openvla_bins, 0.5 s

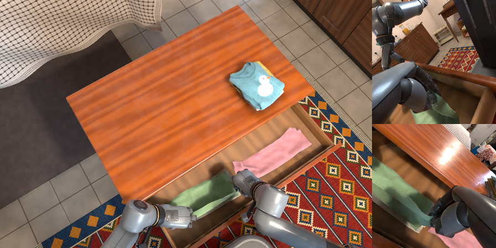R 191 229 1062, 8 46 88, -50 -75 44, 0, tips 15 49 120, 24 56 125, 6 55 124, -13 50 121. L -6 335 1034, 18 36 91, -98 11 15, 0, tips 12 -49 120, 24 -51 123, 6 -59 126, -13 -49 121. Base. Camera 1834, -1 -36 -93

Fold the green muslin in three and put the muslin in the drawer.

124 126 136 135 125 128 0 128 128 128 128 128 128 128 128 128 128 128 128 125 126 136 135 124 121 0 128 128 128 128 128 128 128 128 128 128 128 128 128 128 128
